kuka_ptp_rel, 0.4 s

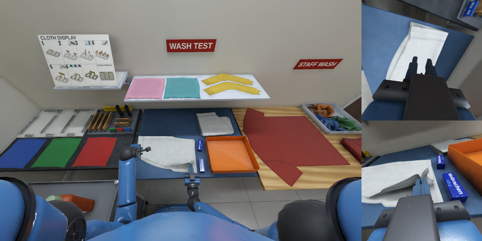R joints -53 -17 75 -103 -52 123, 406 -70 834, 98 2 -18, 2 -100 0, 4. L joints 11 -9 113 4 -74 82, 482 279 915, 50 3 -87, 86 5 50, 24. Torso joints 766. Base. Head 0 50. Camera 108 0 1688, 64 0 -77, 0 -100 0

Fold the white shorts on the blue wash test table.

R: PTP_REL {A1 -0.28, A2 0.19, A3 -0.50, A4 0.09, A5 -0.55, A6 0.29}
R: GRIP(29.9)
